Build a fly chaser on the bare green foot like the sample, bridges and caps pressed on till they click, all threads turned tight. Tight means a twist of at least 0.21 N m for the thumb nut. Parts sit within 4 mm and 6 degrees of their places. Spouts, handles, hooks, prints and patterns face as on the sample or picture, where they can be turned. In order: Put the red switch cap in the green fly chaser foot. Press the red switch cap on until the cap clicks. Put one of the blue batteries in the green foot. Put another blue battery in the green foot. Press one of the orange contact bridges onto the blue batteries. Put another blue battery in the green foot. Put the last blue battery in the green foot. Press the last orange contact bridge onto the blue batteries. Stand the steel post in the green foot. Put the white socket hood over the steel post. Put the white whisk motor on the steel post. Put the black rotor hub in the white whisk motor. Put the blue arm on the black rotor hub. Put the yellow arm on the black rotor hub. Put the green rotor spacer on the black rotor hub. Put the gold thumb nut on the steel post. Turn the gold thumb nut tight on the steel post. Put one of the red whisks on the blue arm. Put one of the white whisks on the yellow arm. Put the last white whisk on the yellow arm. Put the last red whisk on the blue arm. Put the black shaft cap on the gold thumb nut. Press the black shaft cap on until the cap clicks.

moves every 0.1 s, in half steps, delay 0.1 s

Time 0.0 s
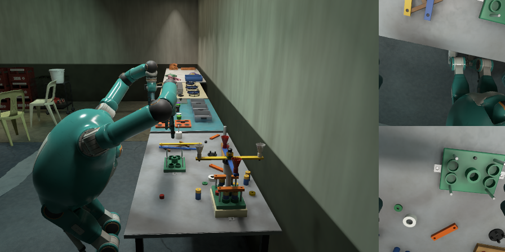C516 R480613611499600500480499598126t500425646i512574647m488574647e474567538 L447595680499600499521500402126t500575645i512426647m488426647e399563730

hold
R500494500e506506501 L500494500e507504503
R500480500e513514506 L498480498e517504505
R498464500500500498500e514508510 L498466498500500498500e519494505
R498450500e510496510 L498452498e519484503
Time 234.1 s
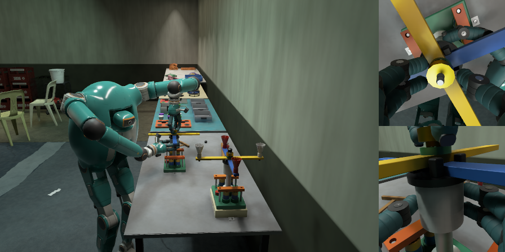C516 R482637631567500574574501433042t500468645i512528647m488528646e402590546 L482617634499600499470499405031t500525645i512477647m488477647e508565705

L502500502502388502500
L500500502502388502500e496482503
Ri500488497 L500500500500390502500
L500498500500390502500
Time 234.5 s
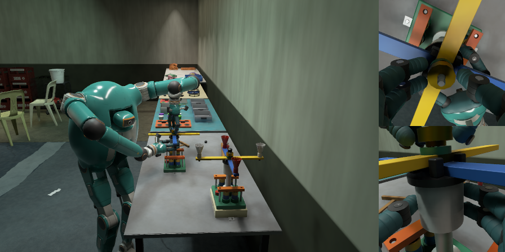C516 R482637631567500574574500433042t500468645i512528647m488528646e402590546 L483617634499600499551500414031t500525645i512477647m488477647e508563705

L500500502502398502500
L500500502500436502500
L500500500500476500500
L500500500500496500500
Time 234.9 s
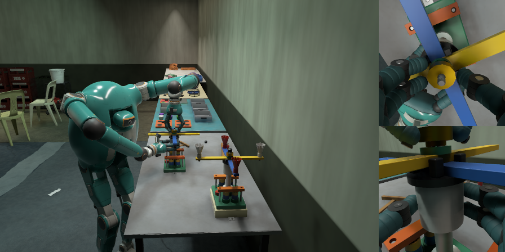C516 R482637631567500574574501433042t500468645i512528647m488528646e402590546 L483617634499600499594501465031t500525645i512477647m488477647e507561706

hold
Lt500496500i500504500m500504500
L502500500i500505500m500505500
L502500500498502500500t500496500i500505500m500505500
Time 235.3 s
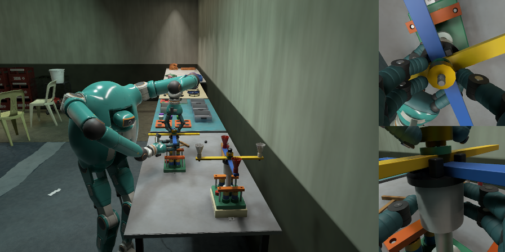C516 R482637631567500574574501433042t500468645i512528647m488528646e402590546 L483617634499600499594501467028t500523645i512478647m488478647e507561706

L502502500t500496500i500505500m500505500
L502502500500500500500t500494498i500505498m500505498
Lt500481492i500516494m500515494
L500500500500506500500t500469483i500525488m500525488
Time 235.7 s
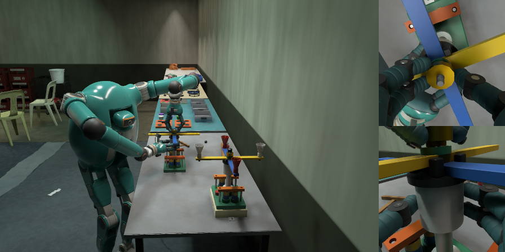C516 R482637631567500574574500433042t500468645i512528647m488528646e402590546 L483617634498600498594501467022t500520645i512481647m488481647e508561706

L500500498500544498500t500466480i500528486m500528487
L500500498500582498500i500528487e502502498
L500498498500600498500
L500498500498604498500
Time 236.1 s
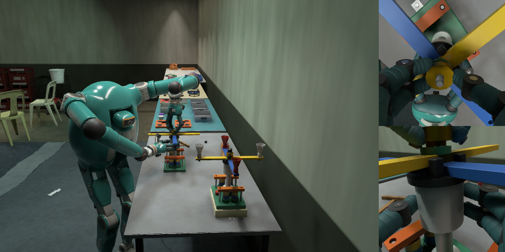C516 R482637631567500574574501433042t500468645i512528647m488528646e402590546 L483617634498600499573500432018t500518644i512483646m488483646e508562706

L498498500497606496500t500468482
L498498500497606496500
L498498498500606498500
L500498498500606498500
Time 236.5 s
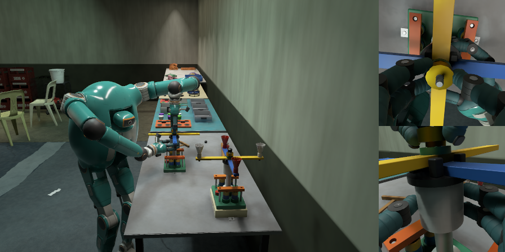C516 R482637632567500574574500433042t500468645i512528647m488528646e402590545 L483617634498600498502498400018t500518644i512483646m488483646e508564705

L500498500497606496500e500504500
L500498500497598496500
L500498500500560498500
L500498500500522500500
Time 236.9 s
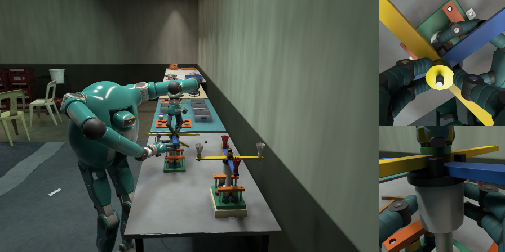C516 R482637631567500574574501433042t500468645i512528647m488528646e402590545 L483617634499600498435498424018t500518644i512483646m488483646e509566705

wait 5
L500496500
hold
hold
L500496500500538500500
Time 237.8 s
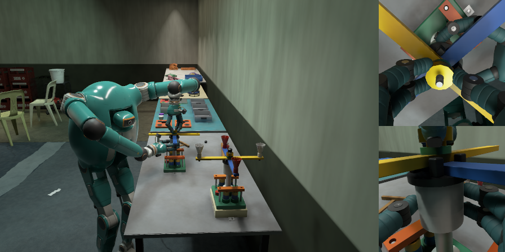C516 R482637631567500574574501433042t500468645i512528647m488528646e402590545 L483617634499600499432498427018t500518644i512483646m488483646e509567705

L498496500500578498500
L498496500498592498500
L498498500498592498500
L500496500500592498500
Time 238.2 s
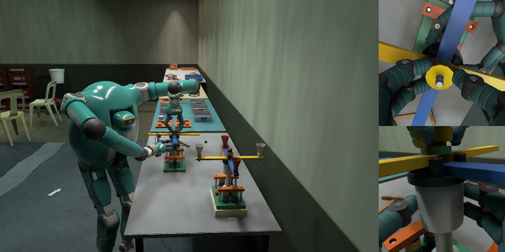C516 R482637631567500574574501433042t500468645i512528647m488528646e402590545 L483617634499600498402498481018t500518644i512483646m488483646e509569705

L500496500500586498500e500500500
L500496500500554498500
hold
hold
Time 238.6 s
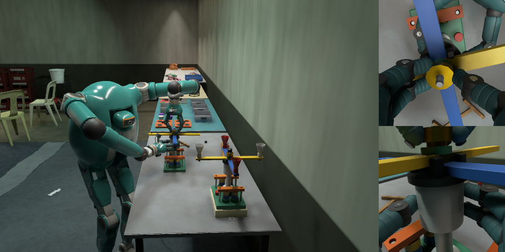C516 R482637631567500574574501433042t500468645i512528647m488528646e402590546 L483617634499600499402500522018t500518644i512483646m488483646e509569704

hold
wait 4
L500494500498540500500
L500494500498578498500
L500496500500592498500
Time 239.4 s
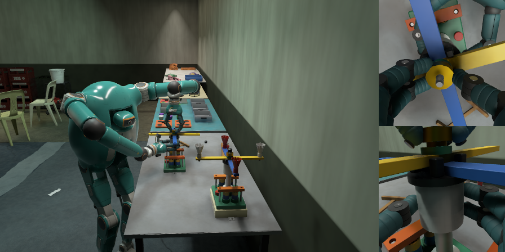C516 R482637631567500574574501433042t500468645i512528647m488528646e402590546 L483617634499600498406499533018t500518644i512483646m488483646e509570704

L500496500500592498500
L500494500500592498500
L500496502500586498500
L500496500500554498500m500528486
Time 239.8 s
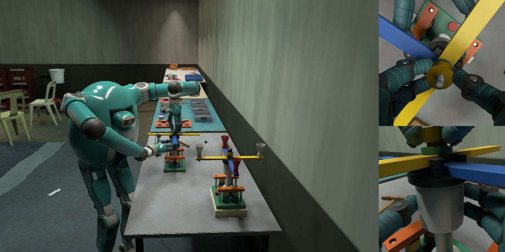C516 R482637631567500574574501433042t500468645i512528647m488528646e402590546 L483617634499600498448501586018t500518644i512483646m488483646e509572704

L500494500500520500500
hold
hold
Lt500475488i500521491m500521491
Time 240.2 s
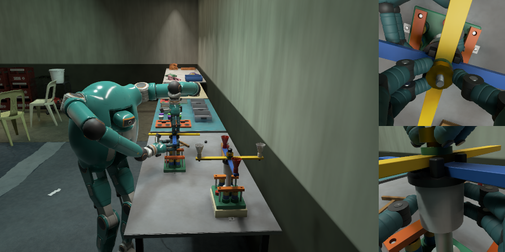C516 R482637631567500574574501433042t500469645i512528647m488528646e402590545 L483617634498600498470501596018t500518644i512483646m488483646e509573704

Lt500491497i500508498m500508498
Lt500501500i500499500m500499500
L498496500500492500500t500502500i500498500m500498500
L498498500500454500500t500502499i500497499m500497499e498488502
L498498500500414502500
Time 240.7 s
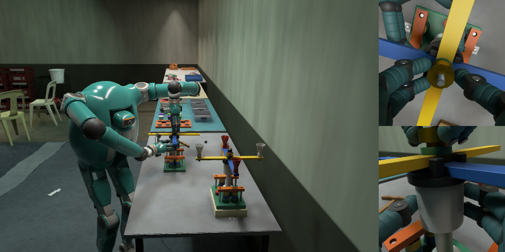C516 R482637631567500574574501433042t500468645i512528647m488528646e402590546 L483617634499600498464501593024t500522645i512481646m488481646e509573704

L500500500501394504500m500499500
L500502500503390504500
L500500500502390502500e500486500
L500500498500390502500
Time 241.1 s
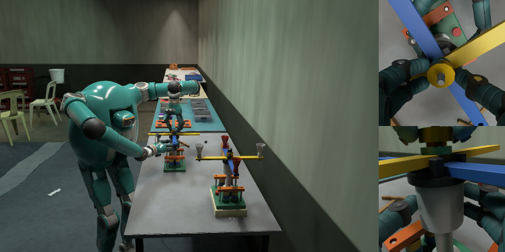C516 R482637631567500574574501433042t500468645i512528647m488528646e402590546 L482617634499600498408499540026t500522644i512479646m488479646e509571704

L500500498500388502500
L502500500501390504500
L502500500501390504500t500499500e496482503
L500500500502390502500
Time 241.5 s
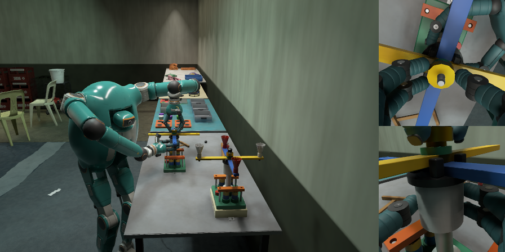C516 R482637631567500574574501433042t500468645i512528647m488528646e402590546 L483617634498600498409498459026t500522644i512479646m488479646e509568705

L500498500502390502500t500498500
L502500500501390504500
L502498500500388502500t500499500
L502500500502388502500
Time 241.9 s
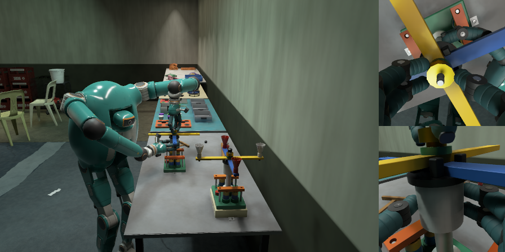C516 R482637631567500574574501433042t500468645i512528647m488528646e402590546 L483617634498600498469498405025t500521644i512479646m488479646e508566705

L502500500500390502500e498486502
L502500502500390502500
L500500502501390504500
L500498500501398504500
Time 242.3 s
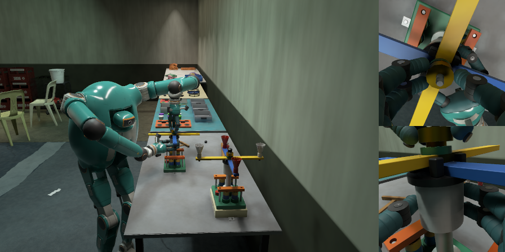C516 R482637632567500574574501433042t500468645i512528647m488528646e402590545 L483617634499600498550499413025t500521644i512479646m488479646e508563705

L500500500502436502500e498490500
L500500500500476500500
L500500500500496500500
hold
